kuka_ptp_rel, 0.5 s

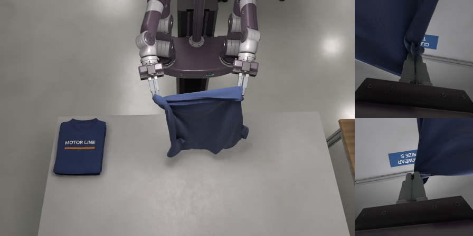R joints 12 -8 -5 108 47 29 -52, 502 -203 708, 90 17 -40, -18 98 0, 4. L joints -3 -5 -16 114 -159 -22 157, 495 135 709, 89 -18 -41, 20 98 1, 7. Torso joints 841. Base. Camera 1091 -118 1732, -43 0 -90, 1 100 -1

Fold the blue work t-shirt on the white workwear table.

R: PTP_REL {A1 0.33, A2 -0.12, A3 0.01, A4 0.02, A5 -0.31, A6 0.84, A7 0.40}
R: GRIP(3.3)
L: PTP_REL {A1 -0.06, A2 0.22, A3 -0.08, A4 -0.57, A5 -0.51, A6 -0.38, A7 0.55}
L: GRIP(3.1)
